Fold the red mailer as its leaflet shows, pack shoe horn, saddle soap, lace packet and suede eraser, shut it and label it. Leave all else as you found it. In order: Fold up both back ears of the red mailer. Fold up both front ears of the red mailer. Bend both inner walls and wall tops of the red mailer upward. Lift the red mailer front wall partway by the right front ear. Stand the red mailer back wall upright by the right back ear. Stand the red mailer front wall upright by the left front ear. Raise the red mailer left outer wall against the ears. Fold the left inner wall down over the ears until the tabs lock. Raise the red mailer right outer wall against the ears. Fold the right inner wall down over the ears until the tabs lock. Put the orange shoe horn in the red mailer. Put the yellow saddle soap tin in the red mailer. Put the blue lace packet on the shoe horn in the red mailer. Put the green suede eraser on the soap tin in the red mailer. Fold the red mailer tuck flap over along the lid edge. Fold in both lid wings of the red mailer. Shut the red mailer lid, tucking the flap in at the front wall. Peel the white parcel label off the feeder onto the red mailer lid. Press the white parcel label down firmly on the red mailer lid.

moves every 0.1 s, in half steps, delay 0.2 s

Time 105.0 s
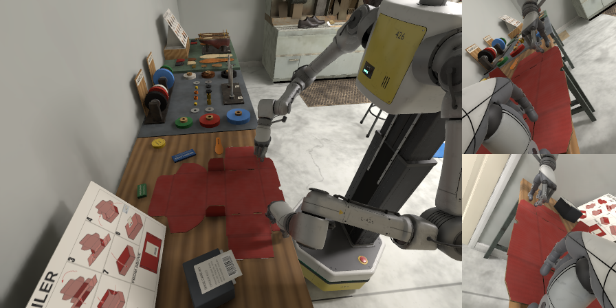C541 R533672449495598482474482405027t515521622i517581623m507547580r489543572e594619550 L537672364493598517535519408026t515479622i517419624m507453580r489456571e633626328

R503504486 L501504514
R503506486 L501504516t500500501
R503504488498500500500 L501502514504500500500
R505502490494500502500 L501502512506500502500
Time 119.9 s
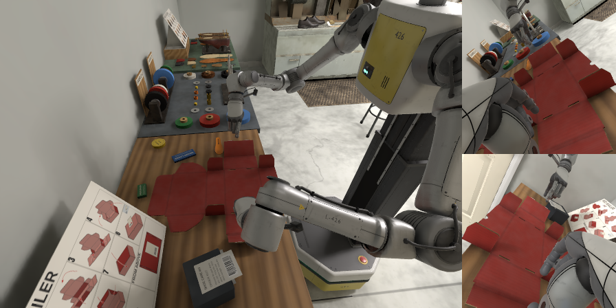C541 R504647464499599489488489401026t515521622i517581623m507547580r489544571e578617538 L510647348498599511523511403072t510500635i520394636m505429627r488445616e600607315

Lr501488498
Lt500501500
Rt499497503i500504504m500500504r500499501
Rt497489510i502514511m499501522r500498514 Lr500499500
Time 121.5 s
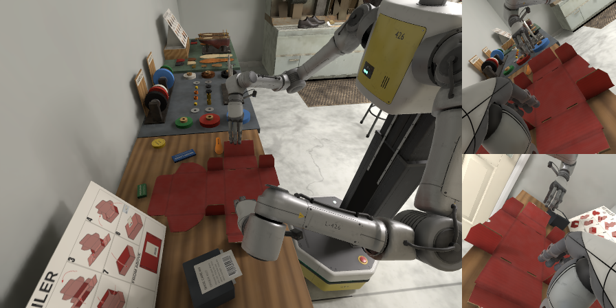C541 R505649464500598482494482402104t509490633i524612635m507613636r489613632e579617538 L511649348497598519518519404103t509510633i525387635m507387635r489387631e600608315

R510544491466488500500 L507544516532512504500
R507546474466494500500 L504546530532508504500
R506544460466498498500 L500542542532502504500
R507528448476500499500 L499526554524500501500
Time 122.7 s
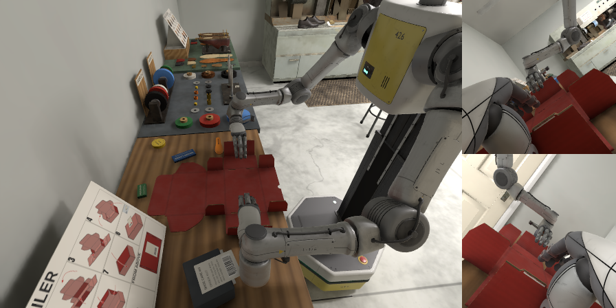C541 R508663447503582443505443418104t508487632i524612635m507613636r489613632e583625525 L512663365497582557504557418103t508513632i525387635m507387635r489387631e594616329

R505460488t501506502 L503460516t501494502
R503456480t501507502 L501456522t501492502
R503454472t501509503 L499454528t501490503
R504454466t501510503 L498456534t501490503
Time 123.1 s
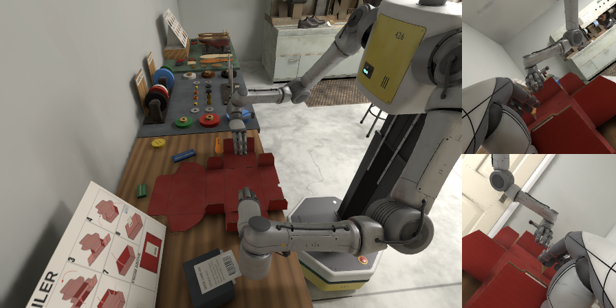C541 R508657446503582443505443418104t508485631i524612635m507613636r489613632e583625526 L513657367497582557505557418103t508515631i525387635m507387635r489387631e596616328

R504460468t501510503 L500462532
R502486492 L503486510t501493502
R501512520t501508502 L503512484
R500524534 L504526468
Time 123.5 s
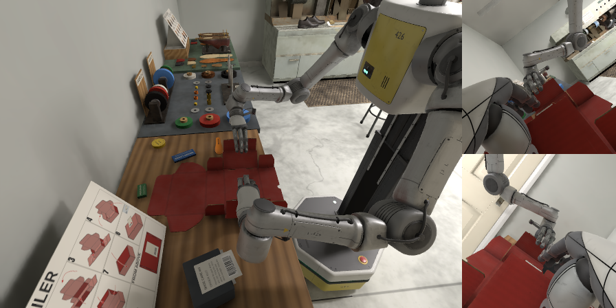C541 R508648440503582443505443418104t509489633i524612635m507613636r489613632e581625524 L512648373497582556504557418103t509509633i525387635m507387635r489387631e597617328

R500524538 L504524464
R498510542 L504510460
R500496542t500501500 L504496458t500498500
R500492530t500498499 L505492472t500502499
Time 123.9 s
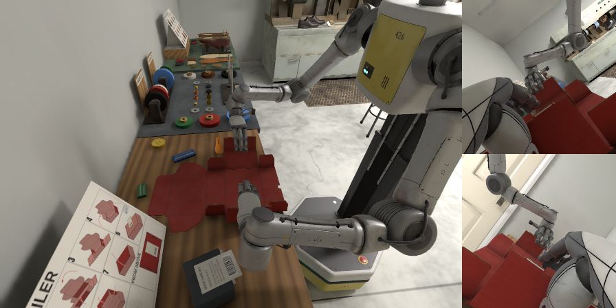C541 R508652445503582443505443418101t510495634i524612635m507613636r489613632e583625527 L512652368497582557504557418102t509506634i525387635m507387635r489387631e597616327

Rt499494499 Lt499505499
Lt499505499
hold
R502494504502500500500t501504501i500498501m500498500r500499500 L502492498498500500500t501497501i500503501m500502500r500502500
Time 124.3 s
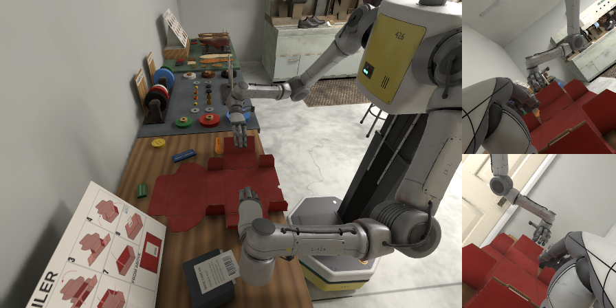C541 R508651451503582443505443418102t509494634i524612635m507613636r489613632e583624530 L513651362497582557504557418103t509507634i525387635m507387635r489387631e597614325

R501468522512500501500t501508501i500494501m500495500r500495500 L503466482486500499500t501493501i500507501m500505500r500505500
R500438536526500501500t502510501i500491501m500492500r500492500 L506436468474500499500t502490500i500510500m500509500r500508500
R501416524532500504500t502510500i501492500m500490500r500490500 L505416480468500498500t502490500i500510500m500510500r500510500
R506414500532500506500t501509500i501498498m500490500r500490500 L502416508468498498500t502491500i500509500m500511500r500510500
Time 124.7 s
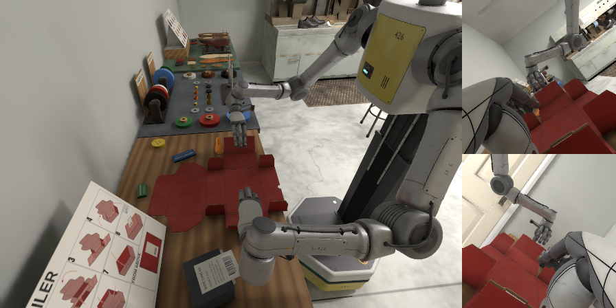C541 R508649452503584446505446416098t509495634i524608636m507610636r489611632e583623532 L513649360497584554505554416099t509506634i524391636m507389635r489389631e597613323

R527450483527502513500t501509500m500489500r500490500 L497458552470496496500t501491500i500510500m500510500r500510500
R549492474521504525500t501509500i500498499m500489500r500490500 L493504590472494495500t501496500i500503500m500505500r500505500
R564514471516506531500t501509500i500493500m500489500r500489500 L494530610474494495500t501497500i500503500m500505500r500505500
R566514471516506533500t501508500i500490500m500490500r500489500e559538491 L494530612476494497500t500497500m500501500r500504500
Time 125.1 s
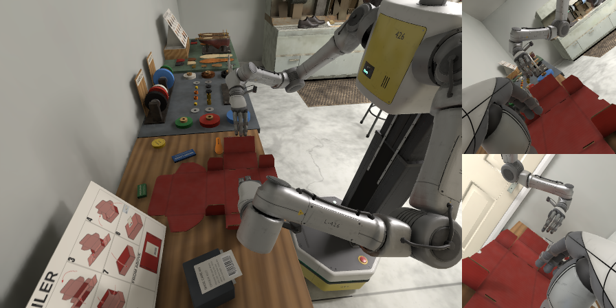C541 R509635454498594466506466406075t511507634i525600636m506597636r489598632e578616539 L513636360498594533507533406073t511493634i524405636m507403635r489402631e598607317

R566516471516506533500t501509500i500490500m500490500r500489500 L494532612476494497500t501484499i500509500m500505500
R564516469516504533500t501508500i500490500m500489500r500490500 L492536610476492497500t500499500i500501500m500502500
R562518469516504533500t501509500i500490500m500489500r500494500 L495548600476494497500t500494500i500504500m500504500
R562518469516506533500t501508500i500490500m500495500r500494500 L496560586480494499500t499507500i500497500m500500499
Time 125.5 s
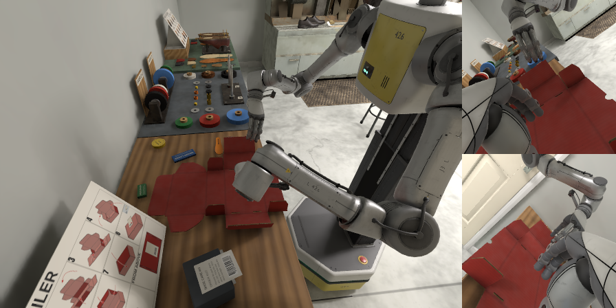C541 R521638449475595479508480402052t513518634i525590636m506583636r489583632e590624538 L511643382501599515512515402062t513486634i524409636m507407635r489408631e592612325

R562526471516506533500t501503500m500497500r500495500 L499578556488496499500m500499500
R555532473514504533500t500503500i500494500e584536462 L501588526m500499500
R539544478509504528500t500503499i500497499m500498499 L502586506498500500500
R521552485505502522500t501510498i499494499m500497499 L502572500
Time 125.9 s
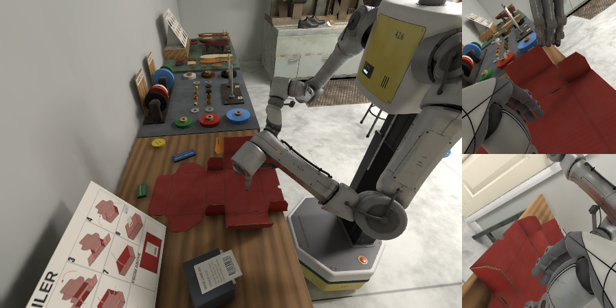C541 R533643443453588491507494400033t515527635i525578636m506574636r489575632e604631532 L510655399503600501516500401061t512487634i524410636m506409635r489408631e587616336

R508558494503500516500t500501500i500498500m500499500 L502554500
R502560498501500514500t500497500m500501500 L502538500
R500558498499500514500t499495501 L502518500
R500556498499500512500m500501500 Li500499500
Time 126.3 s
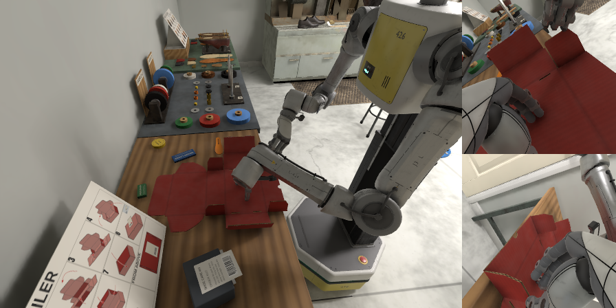C541 R538653439439579496506500400022t516533633i524572635m506571635r489573632e619636528 L510671400503600500516499401064t512489634i524409636m506409635r489408631e589620340

R498536498 L502516498m500498501
hold
hold
Lm499498502
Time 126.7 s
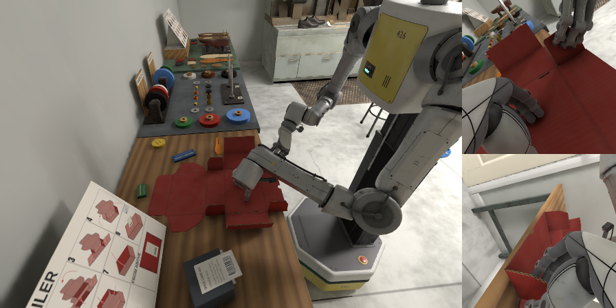C541 R537663439433575497506501400028t515528634i525573636m506573635r489573632e625636527 L510671400502600501516500401063t512489634i525410635m507410634r489408631e589620340

Lm499497502
Li500498500
R498498500
Lm499496502
R498500500 Lt500499501
hold
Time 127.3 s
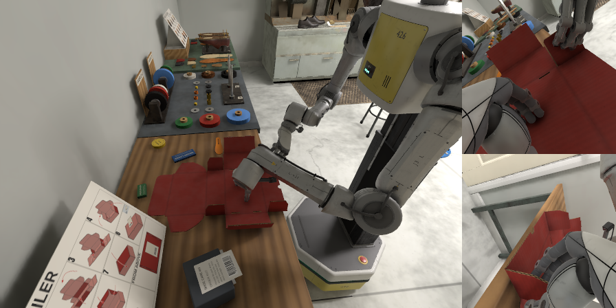C541 R537663439433575496506500400028t515528634i525573636m506573635r489573632e625636527 L510671400502600501516500401063t512490634i525410635m507410635r489408631e589620340

hold
Lm499495502
Rt501504500i500496500m500497500r500496500
Rt501506500i500494500m500495500r500494500
Ri500494500r500494500 Li501500500m499494503
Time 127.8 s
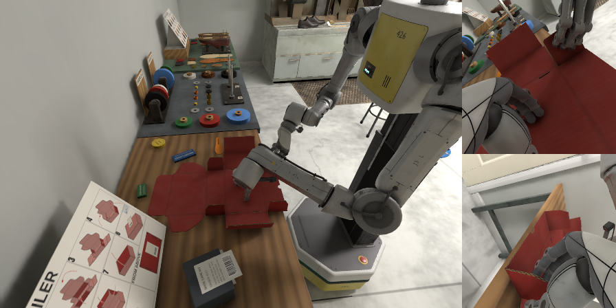C541 R537663439433575496506500400028t515528634i525573636m506573635r489573632e625636527 L510671400502600500516500401064t512489634i525408635m507410635r489408631e589620340

Rt501505500i500494500m500495500r500494500 Lt500498500i500502500m499498501
Rt501504500i500494500m500495500r500494500 Lt500494499i500504500m500501500
Rt501504500i500494500m500495500r500494500 Lt500490499i499506500m500502500
Rt501504500i500494500m500495500r500494499 Lt500491500
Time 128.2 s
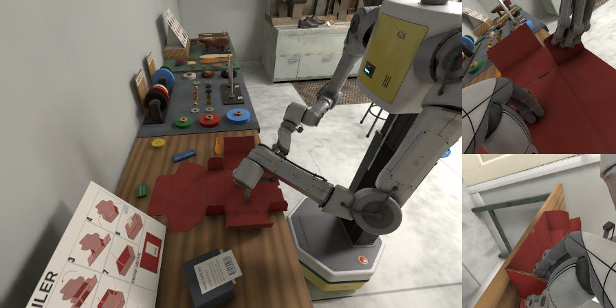C541 R537663439433575496506500400014t516535634i525565636m506567635r489565632e625636527 L510671400502600500516500401063t512489634i525409635m507410635r489408631e589620340

Rt501504500i500494500m500495500r500494499 Lt500493500i499504500m500501501
Rt501504500i500494499m500495500r500495500 Lt500495500i499503500m499500501
Rt500501500i500498499m500495500 Lt500496500i500502500
Rt500502499i499497499m500500499r500498500 Lt500497500i500501500
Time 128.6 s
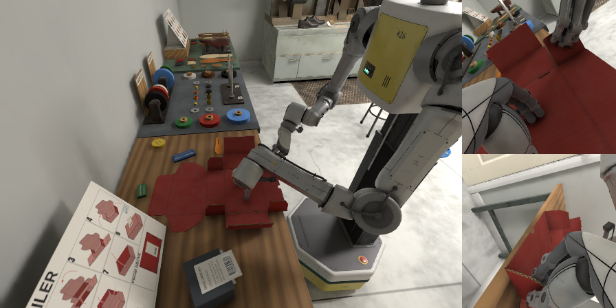C541 R537663439433575496506500400004t517539635i525558636m506560635r489557631e625636527 L510671400502600500516500401062t512489634i525410635m507410634r489408631e589620341

Rt502517494i497489496m500497498r500497500 Lt500498500m500499501
Rt504531486i496481492m500494496
Rt505539479i495475487m499490495
R496498500500500492500t505538479i493475487r500493496 Lt500499500i499500500
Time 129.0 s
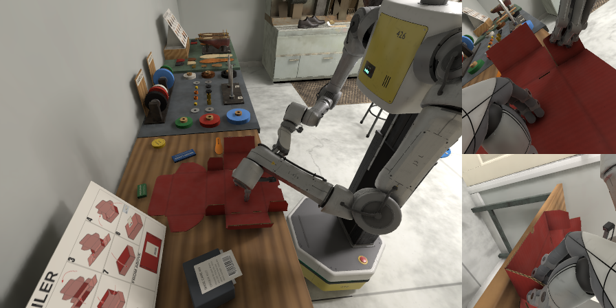C541 R537663439433575496506500400000t517542634i525558636m506557634r489554632e625636527 L510671400502600500516500401062t512489634i525410635m507410634r489408631e589620341

R492494500501500480500t505537480i491475487r500492496
R486488497502500470500t505537480i494474487
R482488497502500464500t505538479r500494497e426494492
R482488497504500464500t505538479i494475487
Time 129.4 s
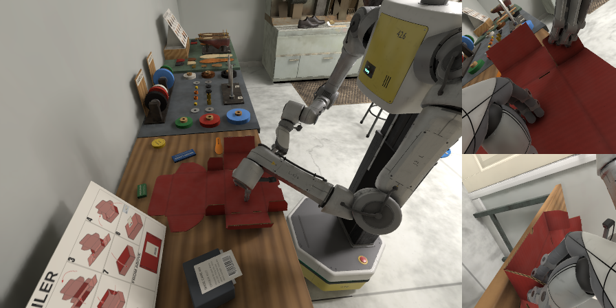C541 R536663438440580496506500400000t517543634i525557636m505555633r489553631e621636527 L510671400502600500516500401063t512489634i525410635m507410634r489408631e589620341

R480488497504500464500t505538479
R476488497502502464500t504538479
R474490499502502462500t504538479
R474492499502500462500t504538479
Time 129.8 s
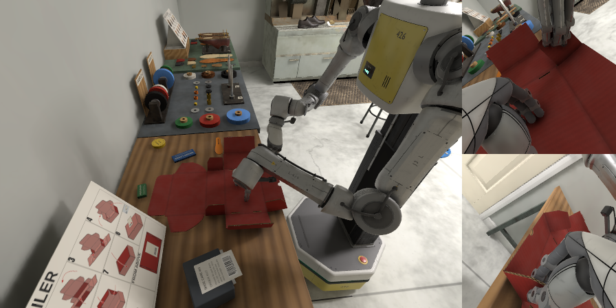C541 R533661438462592498506500400000t517542634i525556636m505555633r488553631e606634526 L510671400502600500516500401063t512489634i525410635m507410634r489408631e589620340

R474492497502500464500t504538479
R474494497502502464500t504538479
R472496497504502462500t504538479m500493497
R472498499504502462500t504538479
